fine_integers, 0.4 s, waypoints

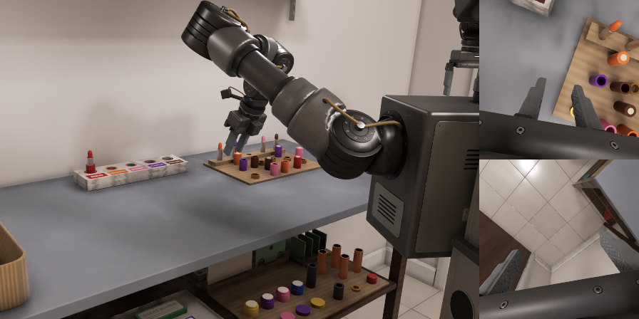R 572 -311 263, 0 0 -100, 0 100 0, 110. L 541 393 94, 32 26 -91, 62 -79 0, 38. Base. Camera -761 623 460, 94 -18 -29, -17 -98 5
57188,-31125,26309,-3,-31411,12,11000,54080,39251,9423,-27799,-9582,-5978,3758,0,0,0

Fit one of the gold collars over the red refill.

57176,-31154,26287,5,-31416,2,11000,54004,32882,7301,-27877,-9574,-5892,3758,26,0,-5
